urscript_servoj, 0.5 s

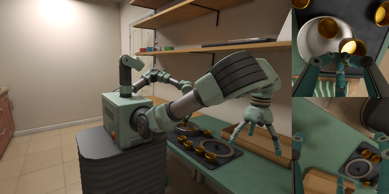R joints -5 129 4 106 -81 93 77, 368 -452 235, 0 0 -100, 0 100 0, 142, tips 0 -82 147, 71 41 147, -71 41 147. L joints 117 15 -119 89 -87 84 -108, 517 55 121, 0 0 -100, -83 -56 0, 0, tips 0 9 147, 7 -4 146, -6 -4 146. Torso joints 260. Base. Camera -269 -699 546, 49 84 -24, 86 -51 1
servoj([-0.0923, 2.2472, 0.0761, 1.8487, -1.4123, 1.6310, 1.3516]) # right
rq_move(0) # right
set_thumb([0.000, -0.082, 0.147]) # right
set_index([0.071, 0.041, 0.147]) # right
set_middle([-0.071, 0.041, 0.147]) # right
servoj([2.0391, 0.2579, -2.0695, 1.5540, -1.5131, 1.4732, -1.8786]) # left
rq_move(255) # left
set_thumb([0.000, 0.009, 0.147]) # left
set_index([0.007, -0.004, 0.146]) # left
set_middle([-0.006, -0.004, 0.146]) # left
set_torso([0.260])
set_base([0.000, 0.000, 0.0000])

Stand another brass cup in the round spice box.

servoj([2.0155, 0.2485, -2.0751, 1.5303, -1.5210, 1.4643, -1.9379]) # left
set_thumb([0.000, -0.004, 0.140]) # left
set_index([0.000, 0.006, 0.140]) # left
set_middle([0.000, 0.005, 0.140]) # left
